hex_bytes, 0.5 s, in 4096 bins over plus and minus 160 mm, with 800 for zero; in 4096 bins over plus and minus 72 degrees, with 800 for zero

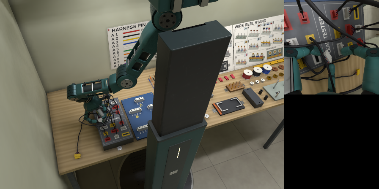R -197 1082 776, 34 89 -29, -37 -16 -92, 49, tips 0 -33 137, 28 16 137, -29 17 137. Base. Camera 1924, 1 75 67, 100 -2 0

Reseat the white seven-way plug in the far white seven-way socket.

81180082C7C07EB7D1DFB8008A17F572A78C7F78BC7947F8800800800
